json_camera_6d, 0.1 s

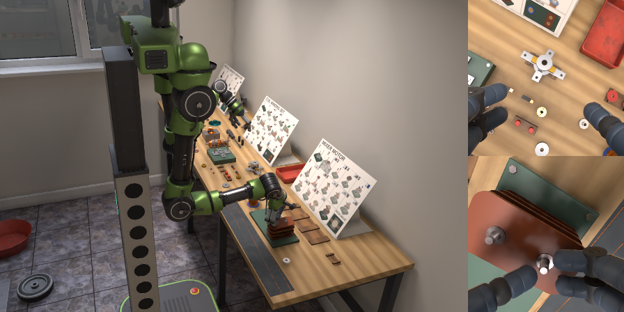R 172 271 1617, 1 86 51, -55 43 -71, 12, tips 0 -15 129, 12 14 131, -12 14 131. L 45 -147 1976, 31 69 65, 69 30 -65, 67, tips 0 42 145, 12 -42 146, -12 -41 147. Base. Camera 1074, 3 -88 -47
{"right": {"position": [0.172, 0.271, 1.617], "rotation": [0.833, 0.277, -0.479, -0.553, 0.428, -0.715], "gripper": 0.012, "thumb": [0.000, -0.015, 0.129], "index": [0.012, 0.014, 0.131], "middle": [-0.012, 0.014, 0.131]}, "left": {"position": [0.045, -0.147, 1.976], "rotation": [0.649, -0.655, 0.387, 0.695, 0.303, -0.653], "gripper": 0.067, "thumb": [0.000, 0.042, 0.145], "index": [0.012, -0.042, 0.146], "middle": [-0.012, -0.041, 0.147]}, "base": [0.000, 0.000, 0.000]}

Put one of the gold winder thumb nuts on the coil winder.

{"right": {"position": [0.172, 0.271, 1.617], "rotation": [0.833, 0.277, -0.479, -0.553, 0.428, -0.714], "gripper": 0.016, "thumb": [0.000, -0.016, 0.129], "index": [0.012, 0.016, 0.131], "middle": [-0.012, 0.016, 0.131]}, "left": {"position": [0.045, -0.148, 1.975], "rotation": [0.649, -0.655, 0.387, 0.695, 0.303, -0.653], "gripper": 0.066, "thumb": [0.000, 0.042, 0.145], "index": [0.012, -0.042, 0.146], "middle": [-0.012, -0.042, 0.147]}, "base": [0.000, 0.000, 0.000]}
